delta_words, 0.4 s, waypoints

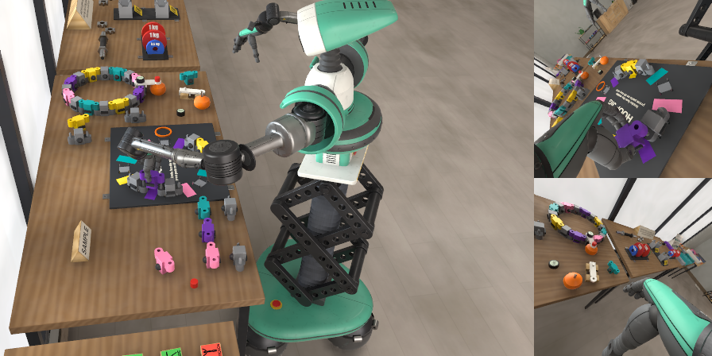R -8 962 2016, 0 100 -1, -78 1 63, 96, tips 15 -12 123, 21 106 124, 4 106 125, -13 107 122, -28 104 102. L -286 1103 1391, -1 100 1, -19 0 -98, 31, tips 15 -23 124, 23 -69 125, 6 -69 125, -10 -43 56, -22 -42 51. Base. Camera 1187, 5 62 79, 100 -8 0

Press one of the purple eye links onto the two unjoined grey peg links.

R right 0 L left 1 down 15 tipaway 0 close 15t502477494i499512497m499511496r500500500l500500500 B500500500
